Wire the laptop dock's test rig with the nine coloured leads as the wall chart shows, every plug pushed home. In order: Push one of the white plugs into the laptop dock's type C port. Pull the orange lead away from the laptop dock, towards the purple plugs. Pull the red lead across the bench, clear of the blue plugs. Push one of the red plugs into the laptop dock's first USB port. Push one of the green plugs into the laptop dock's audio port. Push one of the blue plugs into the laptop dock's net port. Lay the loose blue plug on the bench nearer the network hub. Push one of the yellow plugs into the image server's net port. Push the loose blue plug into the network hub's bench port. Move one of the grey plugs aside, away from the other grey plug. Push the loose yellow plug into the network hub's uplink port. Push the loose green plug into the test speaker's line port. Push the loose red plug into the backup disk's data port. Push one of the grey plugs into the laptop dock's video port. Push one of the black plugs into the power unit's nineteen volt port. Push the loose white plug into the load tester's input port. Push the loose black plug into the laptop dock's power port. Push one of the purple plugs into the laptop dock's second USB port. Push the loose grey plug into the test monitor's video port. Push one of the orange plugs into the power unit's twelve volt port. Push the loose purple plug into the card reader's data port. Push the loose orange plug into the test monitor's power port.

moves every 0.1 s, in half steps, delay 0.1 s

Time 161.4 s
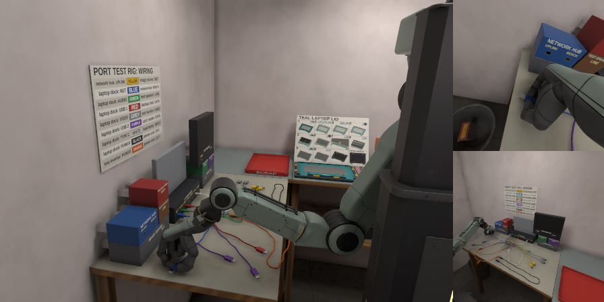C515 R468637426494596474412507547002t522541628i524570630m508554576r487551568e582608431

hold
hold
hold
hold
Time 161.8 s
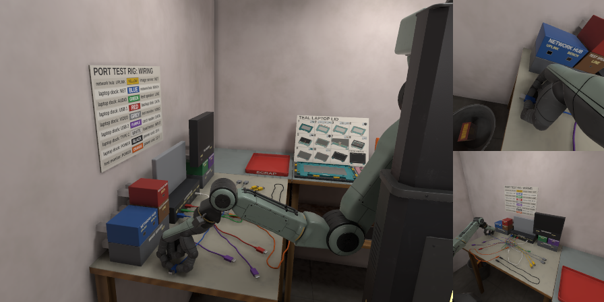C515 R468636426494596474412507547002t522541628i524570630m508554576r487551568e582608431

hold
R500500500t501506498i501493496
Rt500502500i500498499
Rt500499500i500501500
hold
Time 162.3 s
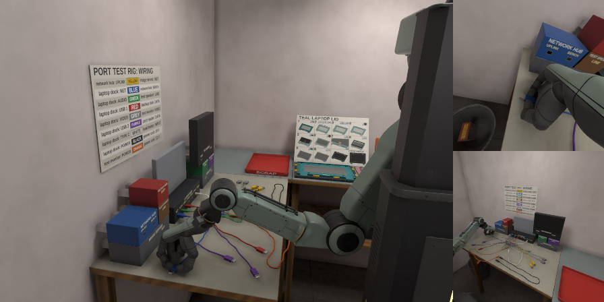C515 R468637426494596474412507547003t522540628i524571631m508554576r487551568e582608431

Rt500499500i500501500
Rt500499500
Rt500497500i499503500
hold
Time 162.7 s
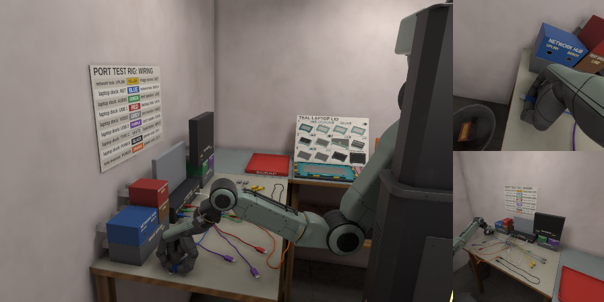C515 R468636426494596474412507547006t522538628i524573631m508554576r487551568e582608431

Ri500503500m500500502r500499502
Rt501500500m500499507r500498506
Rm500500507r500499506
R502500501t500500501m500500507r500499507
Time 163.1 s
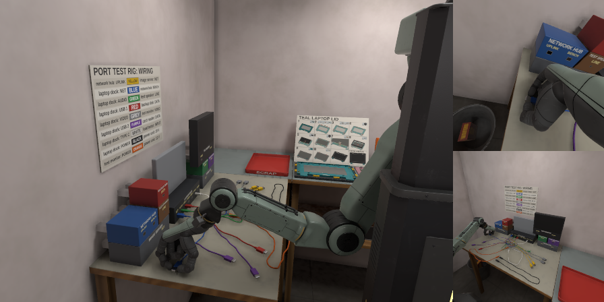C515 R468636426494596474412507547008t523537628i524576631m508553582r487550573e582608431

Rm500500506r500499506
R502496501m500499505
R504490506
R515476526503500497500m500500502r500500501
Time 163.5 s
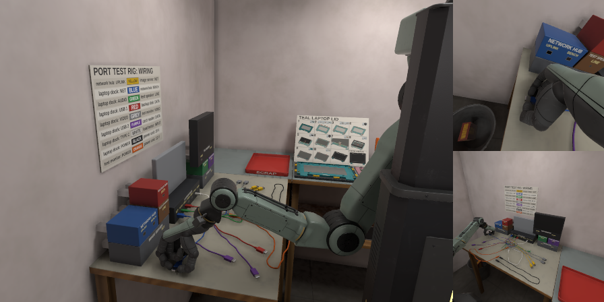C515 R468636426494596474412507547008t522537629i524576631m508552588r487549579e582608431

R528462550504502495500
R538458572502504495500
R545464586503504493500
R551472592504506491500
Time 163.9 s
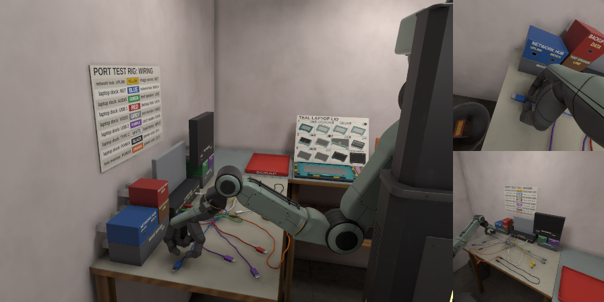C515 R475628438496597476413509549008t522537629i524576631m508552590r487549579e583609436

R553480593504508491500
R547488582503510493500
R536494566502510495500
R526498546
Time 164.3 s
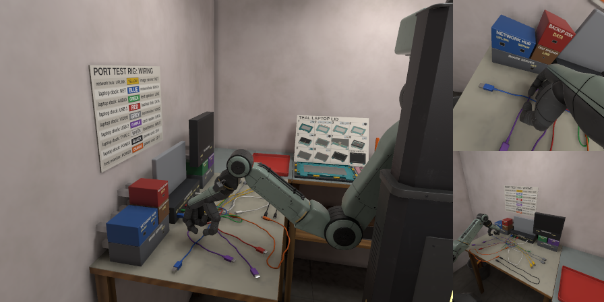C515 R486624457499598478417512555008t522537629i524576631m508552590r487549579e586610441

R514498528502502496500
R508500512501502498500
hold
R500500500
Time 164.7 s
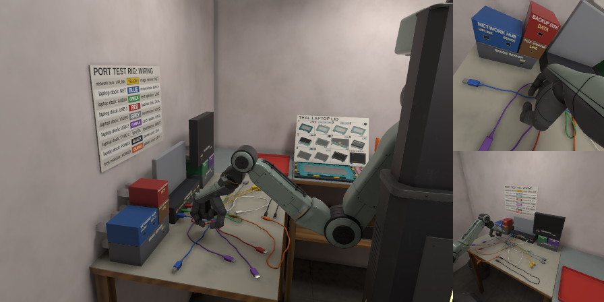C515 R489624462500598479418512556008t522537629i524576631m508552590r487549579e587610442

hold
hold
R500492500e500492500
R500478500e500478500
R500464500e500464500
